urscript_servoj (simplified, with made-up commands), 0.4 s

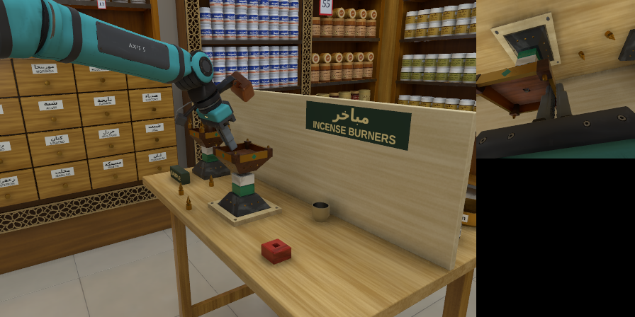R joints -10 1 102 -14 53 30, 755 77 174, 44 -11 -89, 25 97 0, 6. Camera 110 -587 395, 68 68 -27, 70 -72 -3
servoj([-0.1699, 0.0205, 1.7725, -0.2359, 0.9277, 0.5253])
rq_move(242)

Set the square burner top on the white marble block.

servoj([-0.1720, 0.0231, 1.7864, -0.2464, 0.9142, 0.5344])
rq_move(254)
